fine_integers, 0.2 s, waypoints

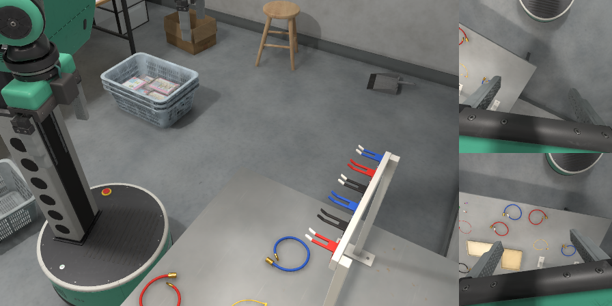R 413 -468 1303, 0 0 -100, 0 100 0, 110. L 501 -19 1295, 0 0 -100, 0 100 0, 110. Camera 782 -874 1713, -16 71 -69, 98 22 -1
41260,-46835,130309,-1,-31410,-12,11000,50093,-1889,129546,-8,31412,9,11000

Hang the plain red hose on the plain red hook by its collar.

41261,-46794,130286,-1,-31410,-12,7000,50090,-1847,129563,-8,31412,9,11000
